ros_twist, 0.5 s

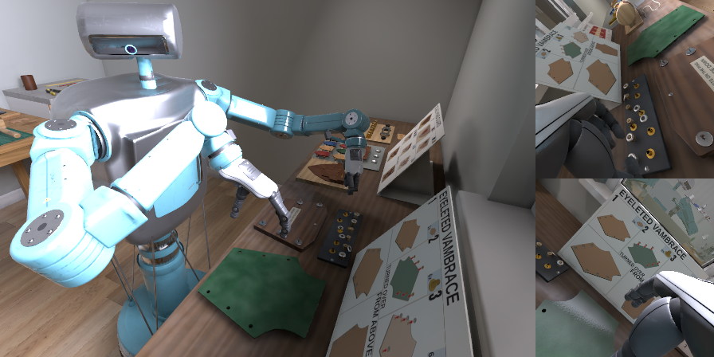R 500 -143 203, 1 0 -100, 100 0 1, 96, tips 15 -12 123, 21 106 124, 4 106 125. L 615 251 90, 0 0 -100, -36 93 0, 17, tips 16 -23 106, 17 -67 107, 6 -44 74. Base. Camera 719 -563 569, -37 79 -49, 90 44 1

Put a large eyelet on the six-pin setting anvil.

right_twist: {linear: {x: 0.000, y: 0.000, z: 0.000}, angular: {x: 0.00, y: 0.00, z: 0.00}}
right_gripper: {position: 0.096}
right_thumb: {thumb_x: 0.000, thumb_y: 0.000, thumb_z: 0.000}
right_index: {index_x: 0.000, index_y: 0.000, index_z: 0.000}
right_middle: {middle_x: 0.000, middle_y: 0.000, middle_z: 0.000}
left_twist: {linear: {x: 0.009, y: -0.014, z: -0.046}, angular: {x: 0.00, y: 0.00, z: 0.00}}
left_gripper: {position: 0.005}
left_thumb: {thumb_x: 0.002, thumb_y: -0.010, thumb_z: -0.001}
left_index: {index_x: 0.001, index_y: 0.002, index_z: 0.000}
left_middle: {middle_x: 0.000, middle_y: 0.001, middle_z: -0.001}
cmd_vel: {linear: {x: 0.000, y: 0.000}, angular: {z: 0.000}}
